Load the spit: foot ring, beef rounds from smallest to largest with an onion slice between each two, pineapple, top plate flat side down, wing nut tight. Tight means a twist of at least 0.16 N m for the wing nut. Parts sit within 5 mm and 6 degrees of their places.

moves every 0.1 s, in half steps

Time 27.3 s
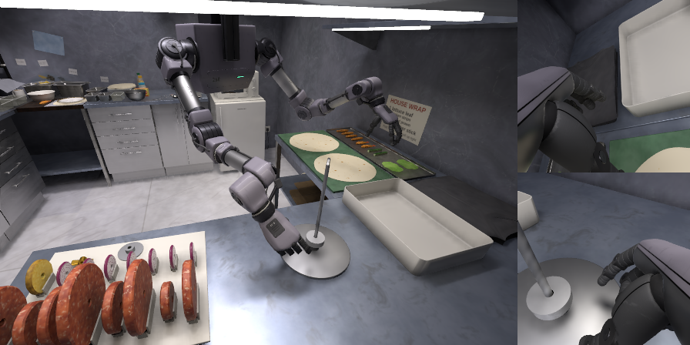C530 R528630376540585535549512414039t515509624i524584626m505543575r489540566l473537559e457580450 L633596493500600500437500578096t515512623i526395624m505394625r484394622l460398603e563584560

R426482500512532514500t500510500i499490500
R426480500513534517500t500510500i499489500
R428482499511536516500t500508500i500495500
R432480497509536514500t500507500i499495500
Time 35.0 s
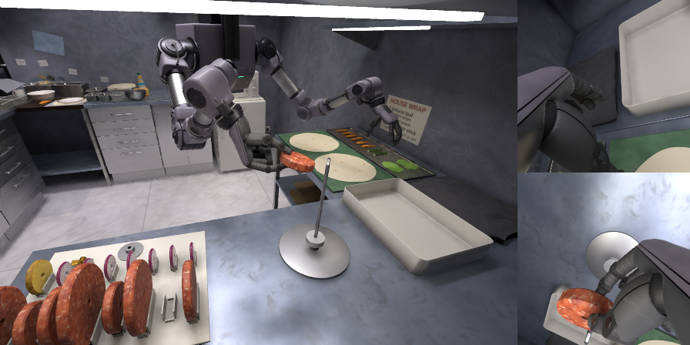C530 R518560374598518501482598495006t515532624i522561625m505545563r488543556l472540551e446574437 L632596493500600500437500578096t515512623i526395624m505394625r484394622l460398603e563584560

R567494544523492469500
R568498543521494471500t503516495
R566502539518496476500
R555508526512498484500
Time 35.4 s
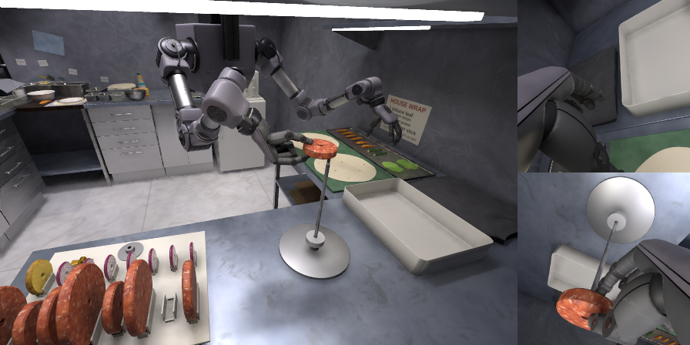C530 R533559383600498507502600509006t515532624i522562625m505545563r488543556l472540551e450576441 L632596493500600500437500578096t515512623i526395624m505394625r484394622l460398603e563584560

R543510516505498494500
R525508506
hold
hold
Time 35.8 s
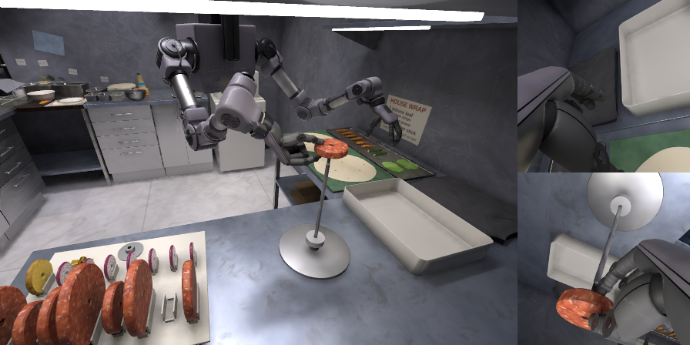C530 R538560385600495507505599512006t515532624i522562625m505545563r488543556l472540551e454576444 L633596493500600500437500578096t515512623i526395624m505394625r484394622l460398603e563584560

hold
R500512500499500502500
R500526500499500504500
R500538500
